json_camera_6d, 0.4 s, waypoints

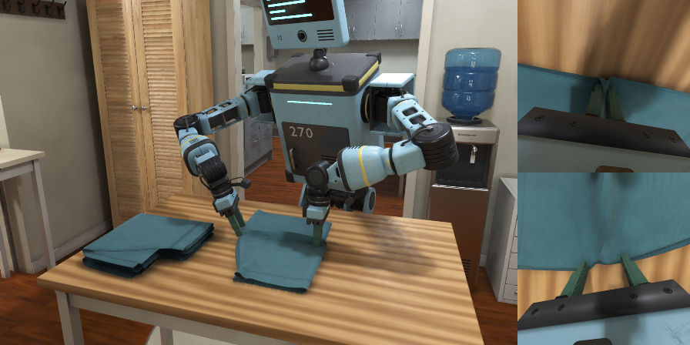R -59 175 1288, 40 89 23, -9 29 -95, 60. L 176 205 1210, 1 96 27, -33 26 -91, 9. Base. Camera 551, -1 -96 -28
{"right": {"position": [-0.059, 0.175, 1.288], "rotation": [0.913, -0.360, -0.190, -0.086, 0.285, -0.955], "gripper": 0.060}, "left": {"position": [0.176, 0.205, 1.210], "rotation": [0.943, 0.083, -0.321, -0.331, 0.262, -0.906], "gripper": 0.009}, "base": [0.000, 0.000, 0.000]}

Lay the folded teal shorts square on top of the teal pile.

{"right": {"position": [-0.059, 0.175, 1.288], "rotation": [0.885, -0.426, -0.188, -0.061, 0.294, -0.954], "gripper": 0.070}, "left": {"position": [0.177, 0.208, 1.211], "rotation": [0.944, 0.080, -0.321, -0.331, 0.265, -0.906], "gripper": 0.008}, "base": [0.000, 0.000, 0.000]}
